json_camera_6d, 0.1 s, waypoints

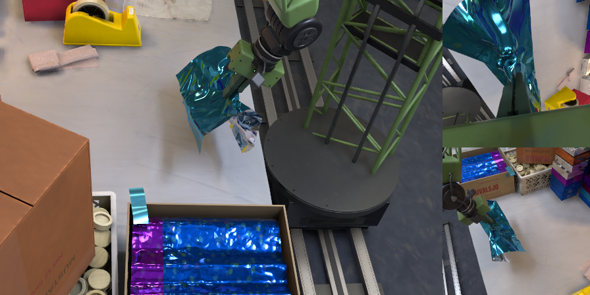R 9 -109 1338, -56 58 59, -82 -32 -46, 2. Base. Camera 1821, 13 -66 -74
{"arm": {"position": [0.009, -0.109, 1.338], "rotation": [0.081, 0.745, -0.662, -0.825, -0.323, -0.464], "gripper": 0.002}, "base": [0.000, 0.000, 0.000]}

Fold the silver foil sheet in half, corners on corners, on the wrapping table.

{"arm": {"position": [-0.007, -0.110, 1.336], "rotation": [0.085, 0.746, -0.660, -0.794, -0.349, -0.497], "gripper": 0.000}, "base": [0.000, 0.000, -0.001]}
